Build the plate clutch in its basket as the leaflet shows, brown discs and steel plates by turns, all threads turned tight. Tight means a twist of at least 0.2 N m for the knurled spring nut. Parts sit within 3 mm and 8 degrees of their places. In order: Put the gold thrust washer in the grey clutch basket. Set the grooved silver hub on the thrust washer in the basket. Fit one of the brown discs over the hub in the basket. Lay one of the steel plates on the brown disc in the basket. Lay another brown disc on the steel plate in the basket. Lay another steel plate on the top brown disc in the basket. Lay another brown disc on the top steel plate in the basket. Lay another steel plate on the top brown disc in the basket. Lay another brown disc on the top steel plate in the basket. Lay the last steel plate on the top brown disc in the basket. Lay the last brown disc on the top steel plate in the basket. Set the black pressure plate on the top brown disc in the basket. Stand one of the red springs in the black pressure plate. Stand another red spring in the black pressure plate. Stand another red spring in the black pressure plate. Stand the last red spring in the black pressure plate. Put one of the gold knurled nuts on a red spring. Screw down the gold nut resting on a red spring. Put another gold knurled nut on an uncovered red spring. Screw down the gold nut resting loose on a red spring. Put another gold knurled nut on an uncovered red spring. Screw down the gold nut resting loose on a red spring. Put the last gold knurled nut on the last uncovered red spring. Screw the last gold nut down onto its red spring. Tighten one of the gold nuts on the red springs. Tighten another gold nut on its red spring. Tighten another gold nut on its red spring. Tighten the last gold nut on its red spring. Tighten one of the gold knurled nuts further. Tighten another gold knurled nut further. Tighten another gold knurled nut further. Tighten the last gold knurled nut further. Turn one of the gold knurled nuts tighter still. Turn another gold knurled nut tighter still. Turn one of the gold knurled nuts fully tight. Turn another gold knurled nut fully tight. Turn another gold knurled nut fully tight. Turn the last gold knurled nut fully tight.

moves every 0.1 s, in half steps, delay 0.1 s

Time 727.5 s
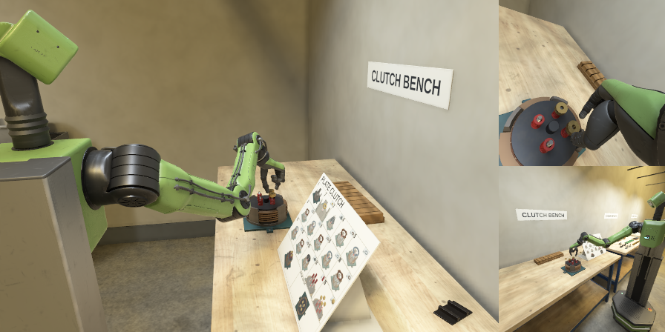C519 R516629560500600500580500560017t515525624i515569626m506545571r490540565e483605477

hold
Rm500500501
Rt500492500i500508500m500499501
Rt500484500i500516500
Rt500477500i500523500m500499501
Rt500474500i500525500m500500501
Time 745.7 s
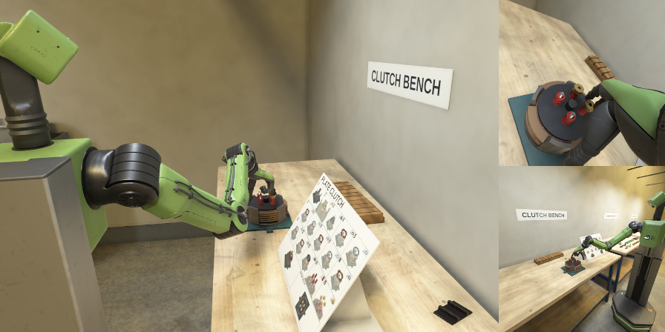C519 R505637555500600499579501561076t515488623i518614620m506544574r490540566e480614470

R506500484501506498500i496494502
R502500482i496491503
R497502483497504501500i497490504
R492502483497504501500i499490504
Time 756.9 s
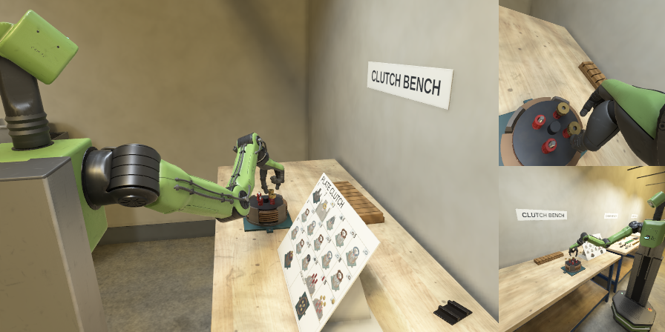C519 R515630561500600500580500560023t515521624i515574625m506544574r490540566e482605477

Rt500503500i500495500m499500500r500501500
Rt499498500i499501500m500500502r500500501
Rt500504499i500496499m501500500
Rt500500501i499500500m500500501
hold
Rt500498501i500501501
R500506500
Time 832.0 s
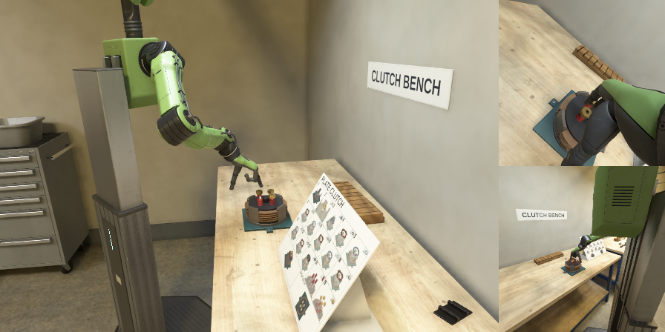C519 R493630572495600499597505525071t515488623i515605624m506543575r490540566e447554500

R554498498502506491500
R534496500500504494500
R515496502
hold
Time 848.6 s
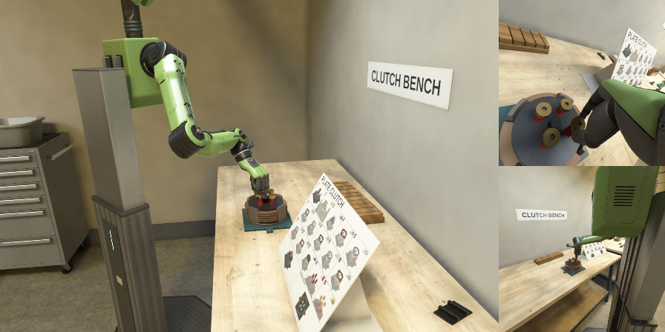C519 R503633559500600500570500428010t515529624i515566626m506543566r490542559e450568514

R500502500500504500500
R500502500500504500500
R500502500500504500500
R500502500500504500500t499505499i501493498
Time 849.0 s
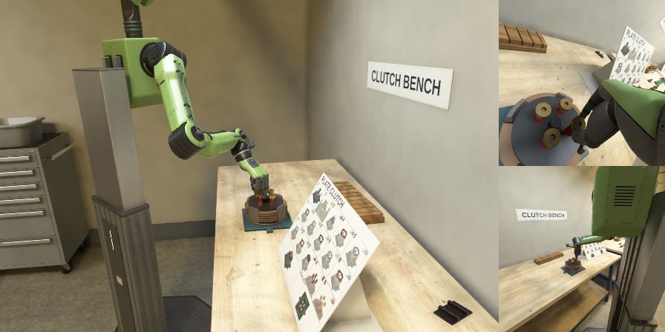C519 R503633559500600500568500426010t515529624i515566626m506544566r490542559e450569515

R500504500500504500500i501492498
R500504500500506500500t500507499i501491498m500501499r500500499
Rt501508498i502490497m500501498r500500498
R500502502498504500500t502509498i502489497
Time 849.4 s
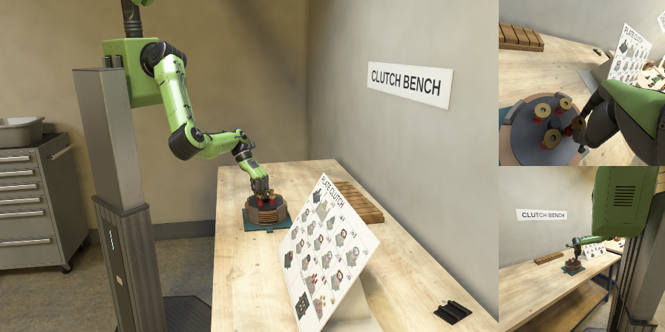C519 R503634559500600500565500424010t514530624i515565625m506544565r490542559e449570516

R500502502498504500500t502510498i502488497m500501498r500501498
R500502502500504500500t502511497i501489497
R500502500500504500500t502510498i501492498
R500502500500504500500t502509498i501494499
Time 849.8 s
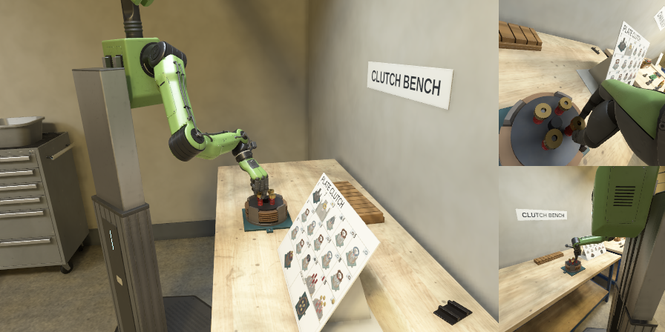C519 R503634559500600500563500422011t514529624i515563625m506545563r490543556e449571517

R502502500500504500500t501506499i500497500m500500501
R502502500500504500500t501507498i500497499m500499502r500499501
R500502500500504500500t501509498i500496499
Rt502510497i501495498
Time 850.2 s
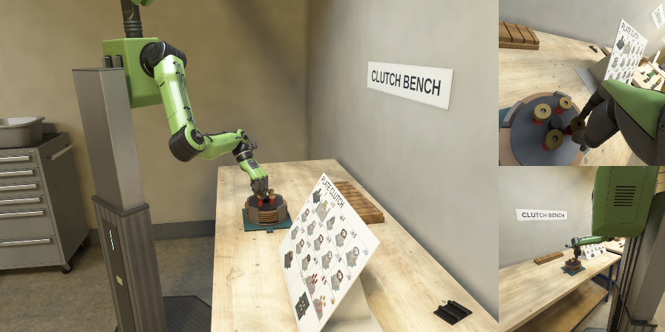C519 R503635559500600500561500420011t515528625i515563625m506544564r490543557e449572518

R502502500t502511497i501493498m500501500
Rt502512497i501492498m500501499r500501499
Rt502513497i501492498
Rt502510497i501493498
Rt501504499i501498499r500499500
Rt500499500i500501500m500500501r500499501
Rt500498500i500502500
Rt500497500i499503500
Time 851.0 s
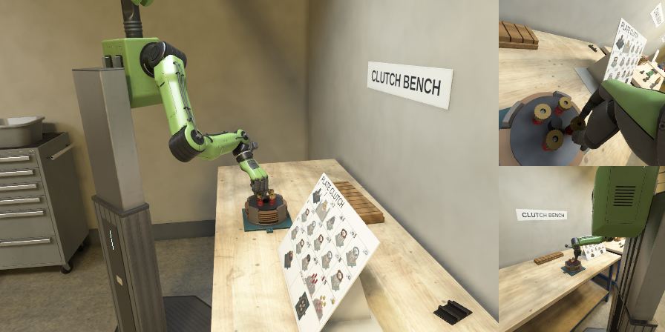C519 R503635559500600500560500420013t514527624i516564625m506545564r490542557e449572518

Ri500502500
R500498500
R499488502i500501500m500500502r500499502
R495478505498500499500t501500500i500502500m500501504r500499505
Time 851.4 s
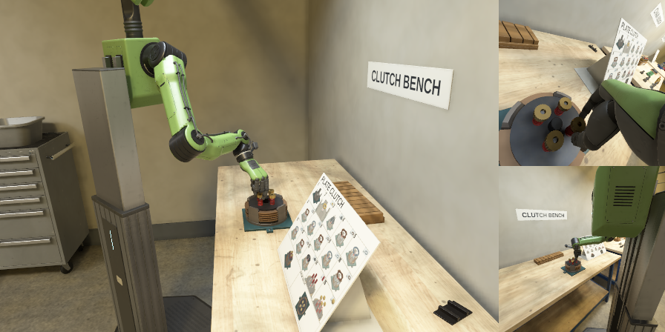C519 R503635559500600500560500420016t514524624i515566625m506545564r490542557e449572518

R495476505m500499506r500499506
R497478505500500498500m500500504r500499505
R499486502r500499504
Rm500500502
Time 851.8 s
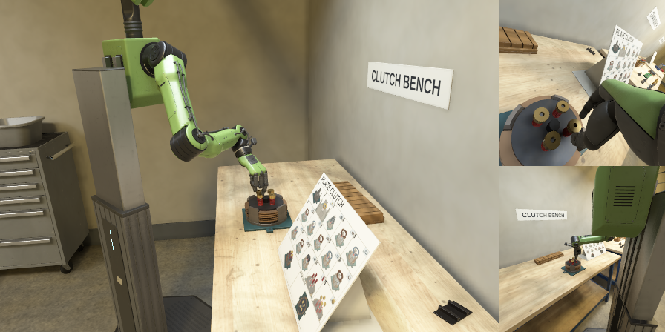C519 R503630560502600499560498420017t515524624i515568625m506545570r490540564e450571517

Rm500500502
Rm500500502
Rm500500502
hold
hold
R500498500500500500500m500499501
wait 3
Rt500493500i499508501
Rt500484500i499516501
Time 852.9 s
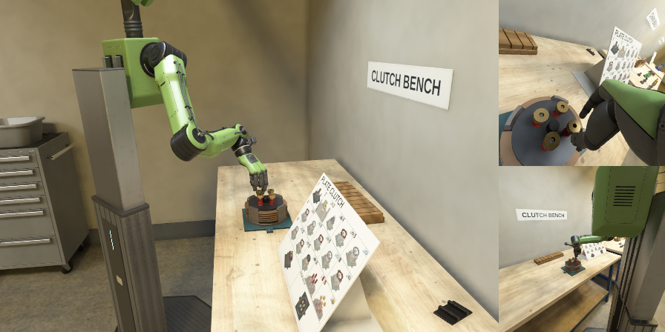C519 R503630560502600499560498420017t515524624i515569625m506543574r490540566e450571517

Rt500477500i500523500
Rt500474500i500525499
Rt500478498i500521498
hold
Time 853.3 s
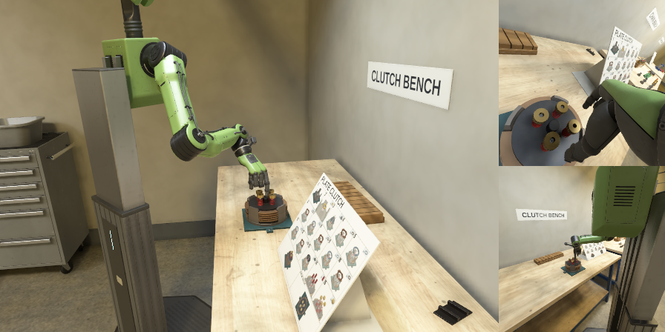C519 R503630560502600499560498420060t515496625i515598625m506543574r490540566e450571517

hold
hold
hold
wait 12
R483502515503504503500
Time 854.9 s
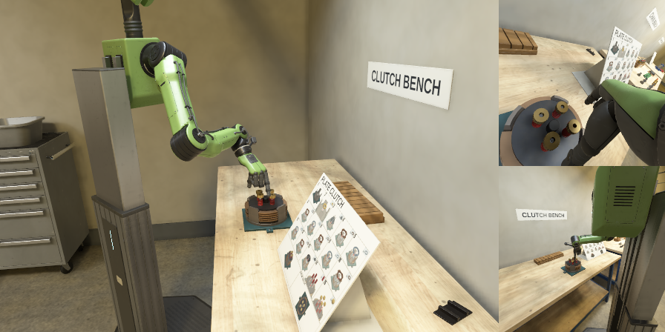C519 R503630560502600499560498420072t515488623i515605624m506543574r490540566e450571517

R466504527508508506500
R455506534511512510500
R455510534509512510500
R471522526508510508500
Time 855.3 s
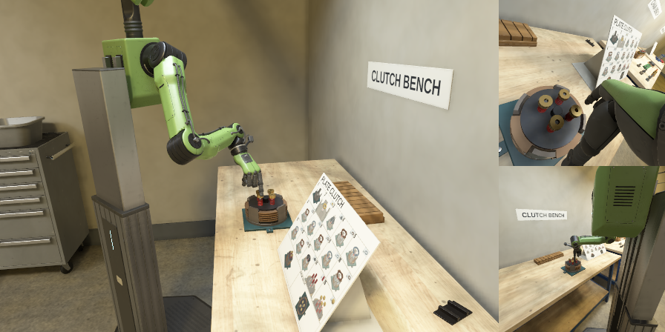C519 R495631566497600504555505416072t515488623i515605624m506543574r490540566e446575520

R491530515505508505500
R502522516503506505500
R504506524503504503500
R504498526505502503500i501499500
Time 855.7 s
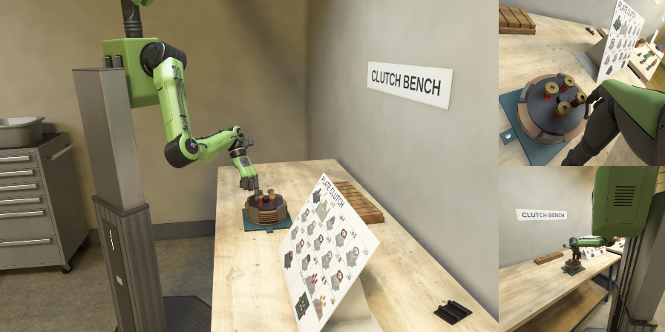C519 R493635569493599508550510414073t515488623i513607623m506543574r490540566e443580525

R506498523
R510498522i505496502
R513498519502496501500
R517500518502494500500i507497502
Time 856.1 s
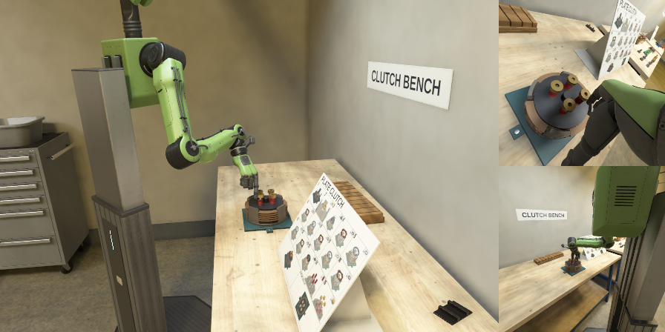C519 R493635573492599509548512413072t515488623i511605623m506543574r490540566e443582529

R520500514502492500500i508500501
R523502511i509503500
R523502502500492498500i507506499
R517500496500492498500i503507498
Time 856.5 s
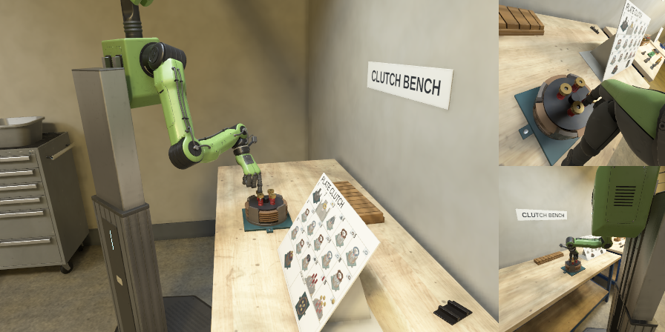C519 R497635576492599510550513415070t515488623i519601625m506543574r490540566e445583532

R511500493500494498500i500504499
R506500490499496496500i496501499
R505500488i495500500
R505502486498498499500i498500500
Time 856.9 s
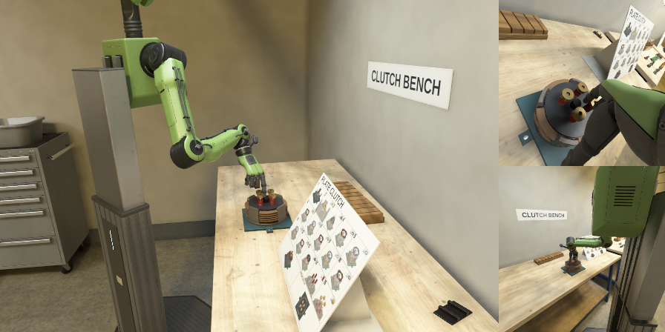C519 R499635574493599509554511417072t515488623i519605624m506543574r490540566e446582530

R502502483496500499500i497501499
R496502483i497501499
R490500484i496501499
R486500487
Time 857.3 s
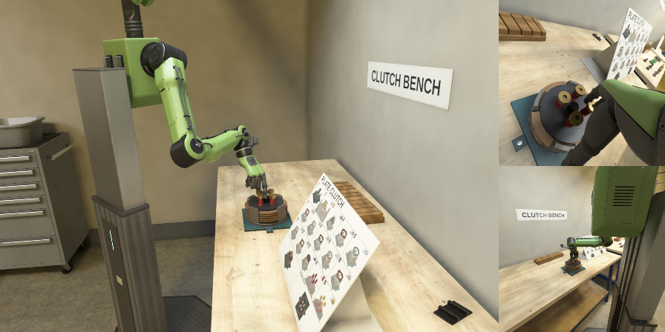C519 R500635571494600507555510417072t515488623i517607623m506543574r490540566e447580528

R483500490500504500500
R480498493500506500500i495497500
R479498497500506502500i495495501
R480498503500506502500i496492502
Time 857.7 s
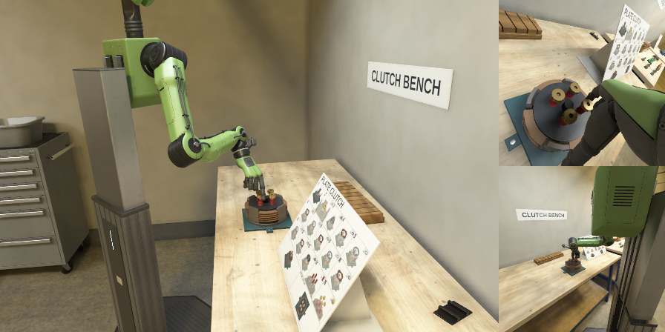C519 R497635569494600507553509416074t515488623i515611621m506543574r490540566e445579526

R484498508502506501500i498489503
R489498515502504501500i500487504
R494498518502504501500i502486505
R499498519502502501500i504486505
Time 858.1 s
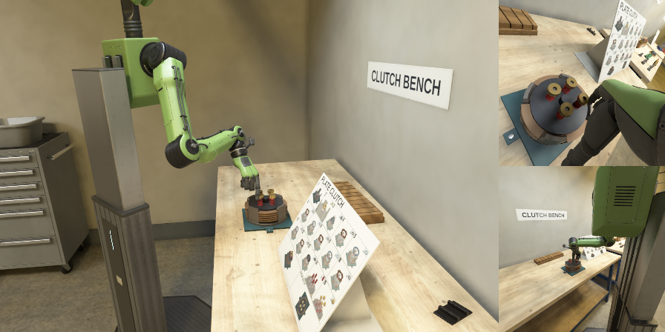C519 R494635570493599508550511414072t515488623i510605622m506543574r490540566e443580526

R503498522502500501500i505487504
R508498523502500501500
R509500518502498501500i505498501
R509500512i501508499
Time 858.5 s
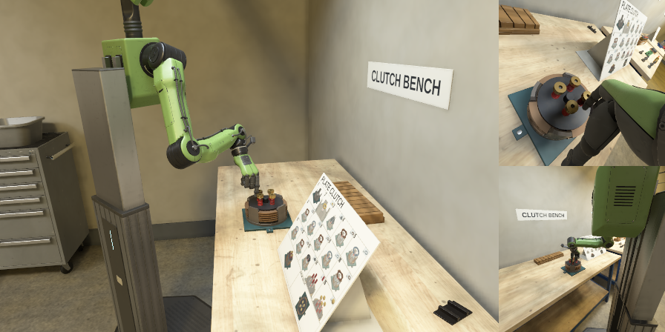C519 R494634574492599510549512414065t515488623i515591627m506543574r490540566e444582529

R510500508502496500500i500513497
R512500505502496500500i499511497
R513500503500494498500i499510497
R516500498i500510497
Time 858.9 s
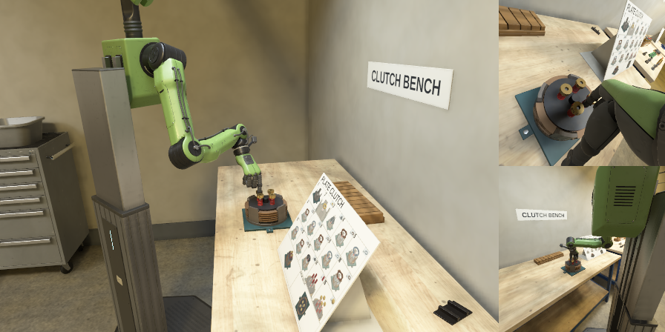C519 R496635575492599510551513415068t515487623i515598626m506543574r490540566e445583531

R516500492498496499500i500511496
R513500486498496499500i500511496
R508498484497496497500i500511496
R502498483
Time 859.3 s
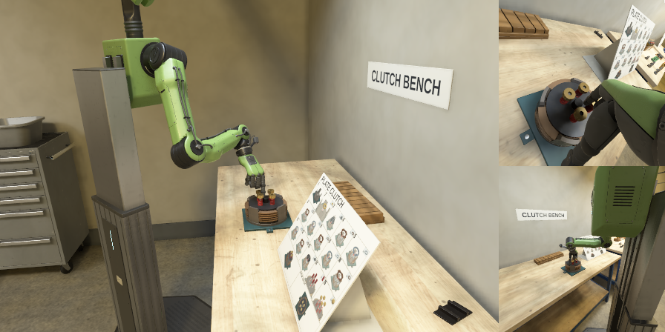C519 R499635575492599509554512417071t515488623i516604624m506543574r490540566e446582531

R500498484497500497500i499506497
R496500484498502499500
R492502485i498500500
R489502488498502500500i498499500
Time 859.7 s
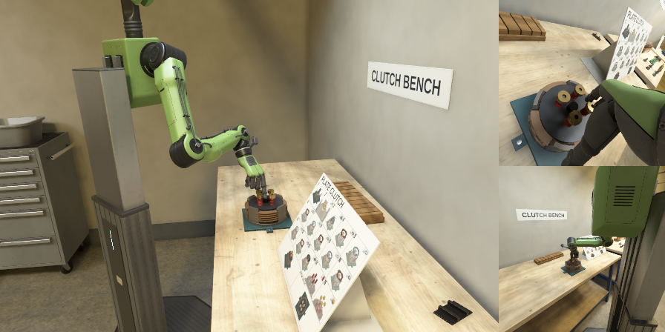C519 R499635571494600508555510417074t515488623i517610622m506543574r490540566e446580528

R485500489498504500500i497498500
R484498492500504500500i497496501
R483498498500504500500i498495502
R485498506502504501500i499493502
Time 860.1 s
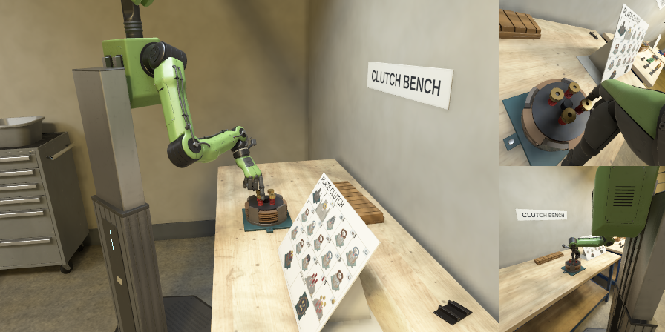C519 R497635569494600507553509416075t515488623i514612621m506543574r490540566e445579526

R486500510502504501500i500492503
R489500513502504501500i500490503
R492498516502504501500i501489504
R497498521502502501500i502489504
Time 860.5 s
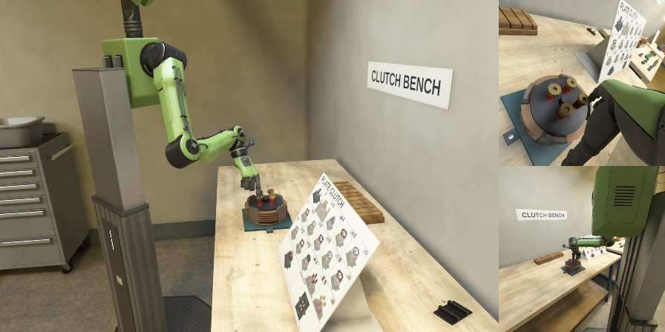C519 R494635570493599508550511414074t515488623i512610621m506543574r490540566e443580526

R502498524502500501500i504489504
R508498523502500501500i505489504
R511500520502498501500i506491503
Ri506492503
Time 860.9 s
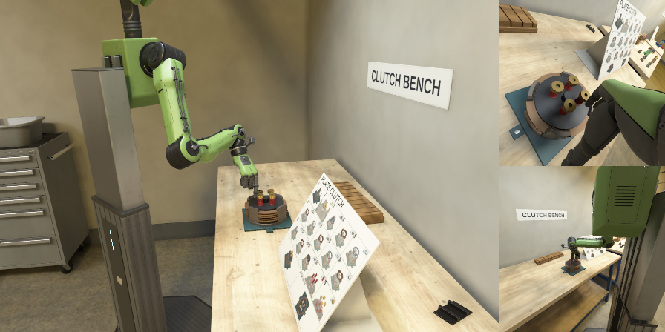C519 R493634573492599509548512413068t515488623i512599625m506543574r490540566e443582529

Ri506496502
Ri501504499
Ri498511497
Ri497511497
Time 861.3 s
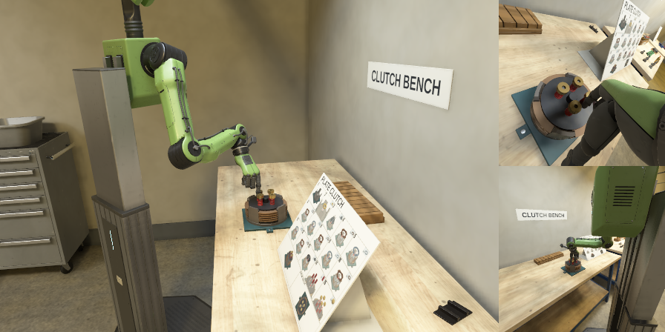C519 R495635575492599510549513414067t515487623i518595626m506543574r490540566e444583531

Ri497511497
Ri497511496
Ri498511496
R501498496i498511495
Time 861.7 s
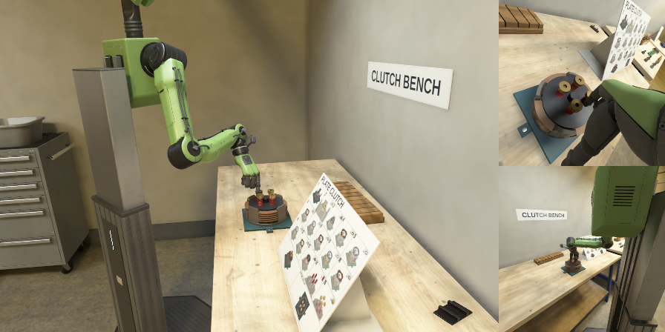C519 R495635575491599511550514414069t515487623i516600626m506543574r490540566e444583531

R506496499500500498500i498512495
R511496501500498498500i498513495
R516496500498496499500i499513494
R518496498498494499500i501514494
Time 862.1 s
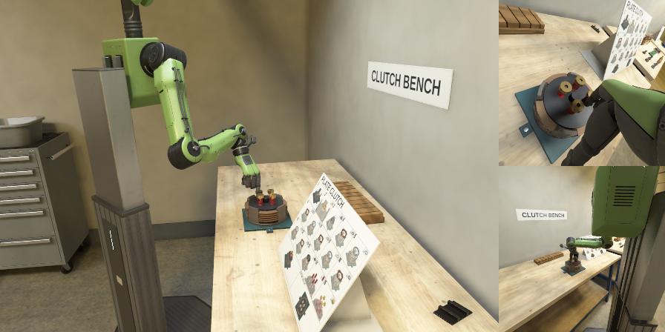C519 R495635576491599511551514415070t515488623i513601625m506543574r490540566e444583531

R521496493497494497500
R520496489i502515494
R516496484497496497500i502516493
R512496481495498497500
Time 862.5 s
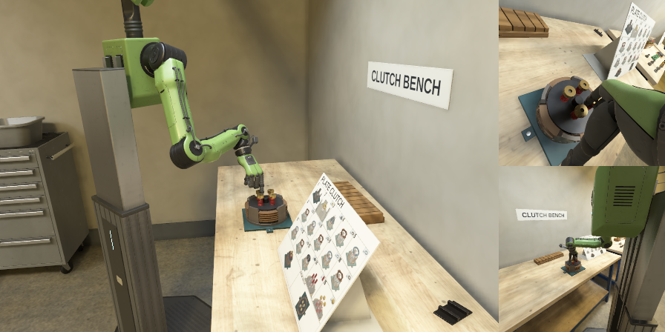C519 R498635576492599510553513416071t515488623i516604624m506543574r490540566e445583531

R505498478495498497500
R500500482497500497500
R496500484i499503498
R493500487498502499500i498501499
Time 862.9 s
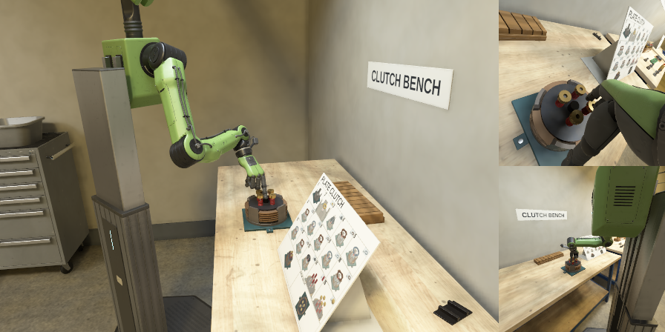C519 R499635572494599508555510417076t515488623i516614620m506543574r490540566e446581528

R489500488i498499500
R485500489498504500500i498498500
R484500494500504500500i498497501
R482500500500504502500i497495502
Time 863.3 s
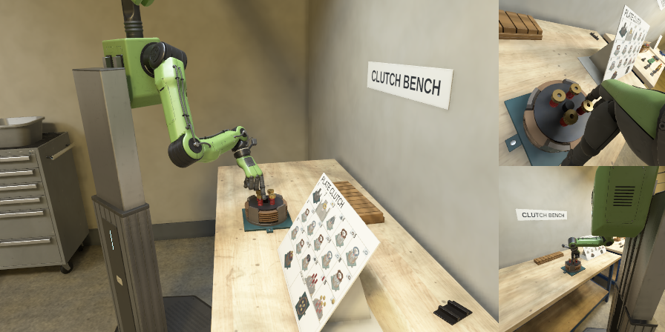C519 R498635569494600507554509416075t515488623i517613621m506543574r490540566e445579526

R483500506502504501500i497494502
R484500510502506501500i498492503
R487498514502506501500i499491503
R490498519503504503500i500490504
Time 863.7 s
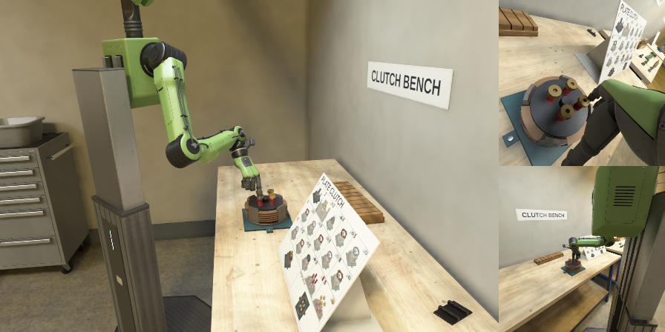C519 R495635569494599508551510414075t515488623i513612621m506543574r490540566e444580526

R497498521i501489504
R501498522504500501500i503489504
R508500523i505490504
R512500522502498501500i506494503
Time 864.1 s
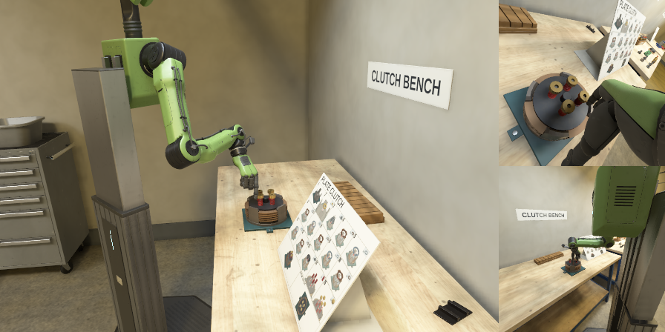C519 R493635572492599509548512413071t515488623i510603623m506543574r490540566e443581528

R517500518502496501500i506498501
R520502516502494500500i507501500
R518502508502492500500i506506499
R513500503500492498500i503507498
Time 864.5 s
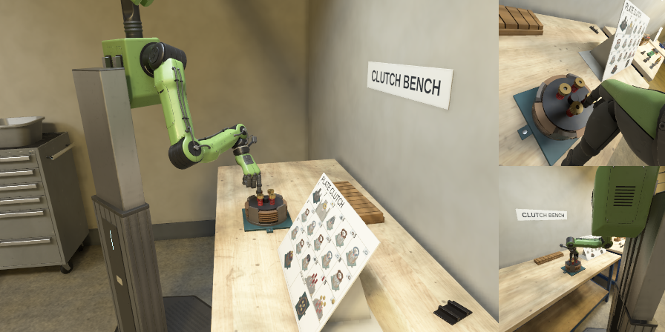C519 R496635575492599510550513414067t515488623i517596626m506543574r490540566e445583531

R512500497500494498500
R511500493500496498500i499504499
R510500491498498499500i497503499
R507502488498498499500i498503499
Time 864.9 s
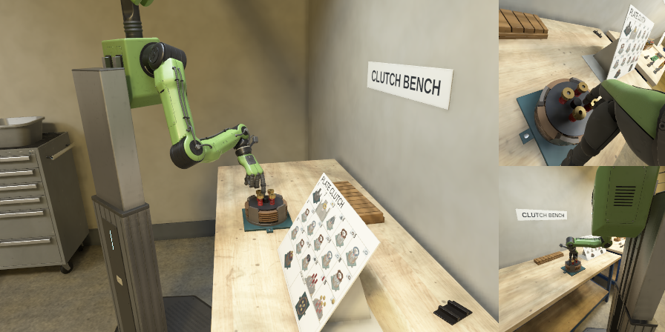C519 R499635575493599509554512416071t515487623i518603624m506543574r490540566e446582531

R502502485498498499500i497504498
R498502484498500499500i497504498
R494500485
R490500484498502499500i496501499
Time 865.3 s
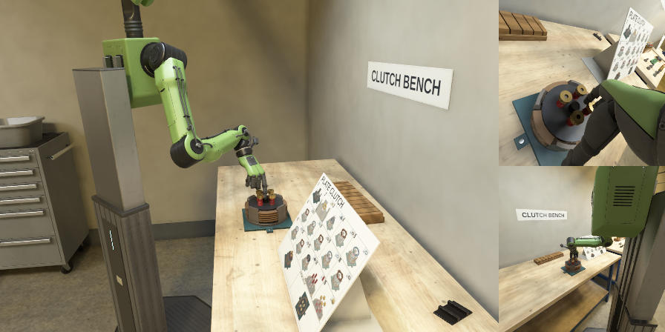C519 R500635572494599508555510417072t515488623i517605623m506543574r490540566e447581529

R486500487i496498500
R485500489500504500500i496494502
R482498492500506500500i496491503
R481498497500506502500i497487504
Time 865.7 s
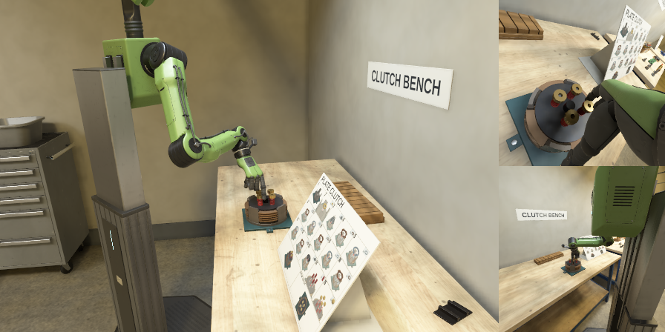C519 R498635569494600507554509416074t515488623i516609622m506543574r490540566e445579526

R481498505500506502500i497484504
R483498513502506501500i499483504
R488498517502504501500i501484504
R495498520502502501500i504489503
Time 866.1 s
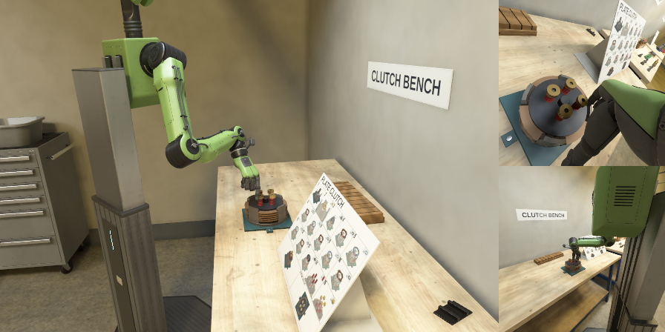C519 R494635569493599508550510414069t515488623i511600624m506543574r490540566e444580526

R499498521502502501500
R503500520502500501500i504498501
R507500519502500501500i504500501
R508500515502498501500i501508499
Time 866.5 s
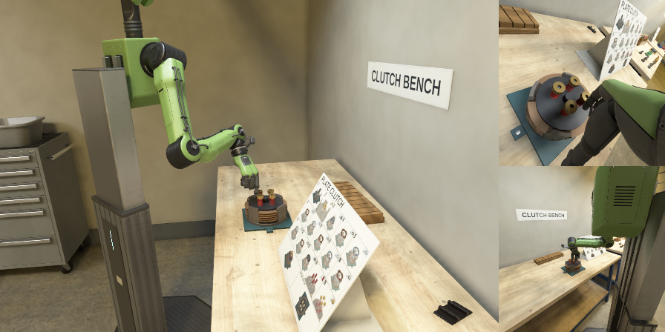C519 R494635573492599510549512414065t515488623i515591627m506543574r490540566e443582529

R509498512i500512497
R510500508500496500500i499511497
R512500505500496500500i500511497
R515500500500494498500i500511497
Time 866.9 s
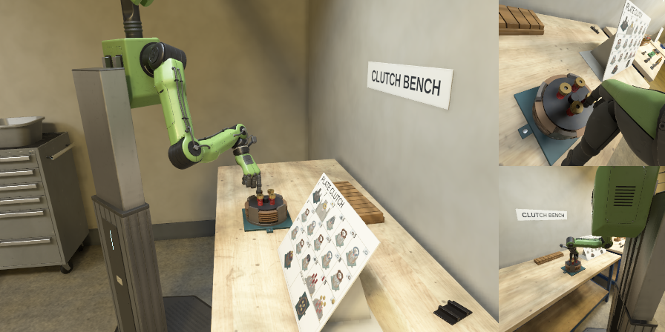C519 R496635575491599510551513415068t515487623i515598626m506543574r490540566e444583531

R517500496i501512496
R516500490499496496500i501513495
R511502487497496497500i500513495
R506502482i499510496
